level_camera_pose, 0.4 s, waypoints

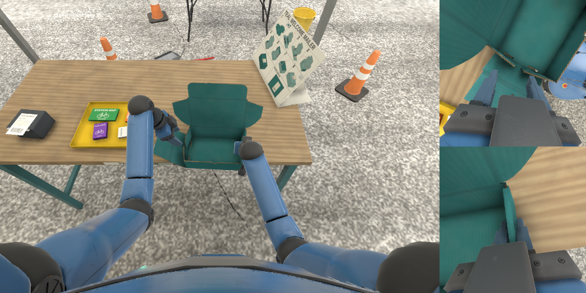R 104 774 498, 1 79 61, 100 2 -4, 17. L -171 697 494, 31 93 18, 26 10 -96, 57. Base. Head 0 57. Camera 1609, 0 84 54, 100 0 0
R526694374501579561600502496017 L457674374531593518526510404057 B500500500 E500500

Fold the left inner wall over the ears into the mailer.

R526694375502579561600500495000 L439670377525586545581507442070 B501500500
